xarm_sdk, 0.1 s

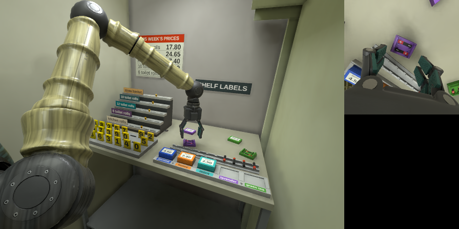R 478 -671 908, -1 0 -100, -21 -98 0, 80. Camera -212 -368 1249, 92 -26 -30, -26 -96 4
arm.set_servo_cartesian([478.4, -670.7, 908.4, 179.8, 0.3, -11.9])
arm.set_gripper_position(608)

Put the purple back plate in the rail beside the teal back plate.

arm.set_servo_cartesian([493.4, -671.2, 895.6, 179.8, 0.2, -16.8])
